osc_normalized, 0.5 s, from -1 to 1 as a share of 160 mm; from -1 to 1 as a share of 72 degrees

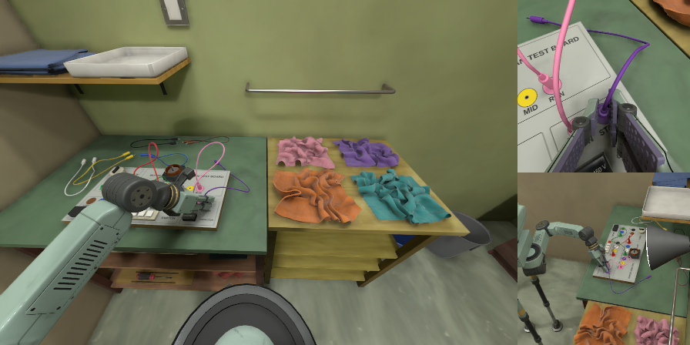R 613 93 52, 44 -42 -79, -68 -73 0, 12. Base. Camera 237 -15 512, 72 -13 -69, -18 -98 0

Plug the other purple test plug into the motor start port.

[-0.021, 0.022, 0.053, 0.008, 0.004, 0.000, 0.57, 0.000, 0.000, 0.000]
